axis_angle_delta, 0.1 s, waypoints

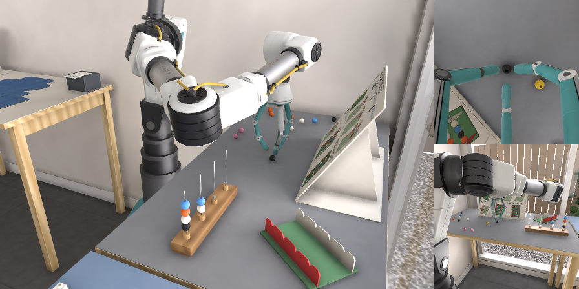R 435 -215 844, 0 1 -100, -25 97 1, 28, tips 0 -20 199, 18 10 199, -17 10 199. Base. Camera 420 -1143 1283, -15 89 -43, 99 16 0

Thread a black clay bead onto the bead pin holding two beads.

position: 0.0 0.1 -2.6; rotation: -0.67 0.04 -0.74 0.4; gripper: 2.7; thumb: 0.0 -0.1 0.0; index: -0.1 -0.1 0.0; middle: 0.1 -0.1 0.0
base: 0.0 0.0 0.0
